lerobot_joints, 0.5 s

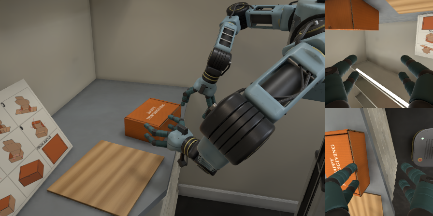R joints 87 31 -114 121 -125 73 104, 400 -80 993, 31 -3 -95, -95 9 -31, 81, tips 19 -48 131, 19 49 131, -19 49 131, -19 -49 131. L joints 58 60 -121 111 -80 -60 51, 457 154 1015, 87 -49 -2, 49 87 -1, 81, tips 19 48 131, 19 -49 131, -19 -49 131, -19 49 131. Torso joints 850. Base. Camera 176 860 1463, 32 -83 -45, -93 -38 3
{"right_j1.pos": 87.5, "right_j2.pos": 31.5, "right_j3.pos": -114.2, "right_j4.pos": 121.2, "right_j5.pos": -124.6, "right_j6.pos": 73.4, "right_j7.pos": 104.3, "right_grip.pos": 73, "right_thumb_x.pos": 18.8, "right_thumb_y.pos": -48.4, "right_thumb_z.pos": 131.2, "right_index_x.pos": 18.6, "right_index_y.pos": 49.1, "right_index_z.pos": 131.3, "right_middle_x.pos": -18.6, "right_middle_y.pos": 48.7, "right_middle_z.pos": 130.7, "right_ring_x.pos": -18.6, "right_ring_y.pos": -48.7, "right_ring_z.pos": 131.1, "left_j1.pos": 57.8, "left_j2.pos": 59.5, "left_j3.pos": -121.5, "left_j4.pos": 111.4, "left_j5.pos": -79.8, "left_j6.pos": -60.0, "left_j7.pos": 51.2, "left_grip.pos": 72, "left_thumb_x.pos": 18.8, "left_thumb_y.pos": 48.4, "left_thumb_z.pos": 131.1, "left_index_x.pos": 18.6, "left_index_y.pos": -48.6, "left_index_z.pos": 131.4, "left_middle_x.pos": -18.6, "left_middle_y.pos": -48.9, "left_middle_z.pos": 131.3, "left_ring_x.pos": -18.6, "left_ring_y.pos": 48.7, "left_ring_z.pos": 131.3, "t1.pos": 850.4, "forward.pos": 0.0, "left.pos": 0.0, "turn_left.pos": 0.0}

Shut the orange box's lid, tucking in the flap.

{"done": true}
